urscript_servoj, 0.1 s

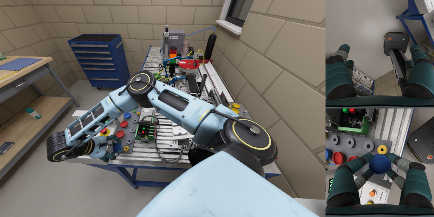R joints 93 3 -112 83 -89 100 119, 428 -64 62, -2 -52 -85, -77 55 -32, 26, tips 19 -20 130, 19 22 131, -19 21 131, -19 -21 130. L joints 114 72 -85 116 -70 112 -42, 379 303 304, 0 0 -100, 0 -100 0, 112, tips 19 66 131, 19 -66 131, -19 -66 131, -19 66 131. Torso joints 747. Base. Head -46 46. Camera 110 -55 569, 48 -50 -72, -72 -70 0
servoj([1.6247, 0.0477, -1.9575, 1.4491, -1.5547, 1.7396, 2.0746]) # right
rq_move(195) # right
set_thumb([0.019, -0.020, 0.130]) # right
set_index([0.019, 0.022, 0.131]) # right
set_middle([-0.019, 0.021, 0.131]) # right
set_ring([-0.019, -0.021, 0.130]) # right
servoj([1.9942, 1.2632, -1.4766, 2.0225, -1.2200, 1.9541, -0.7368]) # left
rq_move(0) # left
set_thumb([0.019, 0.066, 0.131]) # left
set_index([0.019, -0.066, 0.131]) # left
set_middle([-0.019, -0.066, 0.131]) # left
set_ring([-0.019, 0.066, 0.131]) # left
set_torso([0.747])
set_base([0.000, 0.000, 0.0000])
set_head([-0.7986, 0.8002])

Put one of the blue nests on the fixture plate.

servoj([1.6824, 0.1932, -1.8610, 1.5888, -1.5201, 1.6752, 2.0712]) # right
rq_move(231) # right
set_thumb([0.019, -0.011, 0.127]) # right
set_index([0.019, 0.006, 0.125]) # right
set_middle([-0.019, 0.006, 0.126]) # right
set_ring([-0.019, -0.007, 0.125]) # right
servoj([1.9946, 1.2608, -1.4764, 2.0225, -1.2195, 1.9541, -0.7344]) # left
set_base([0.000, 0.000, 0.0001])
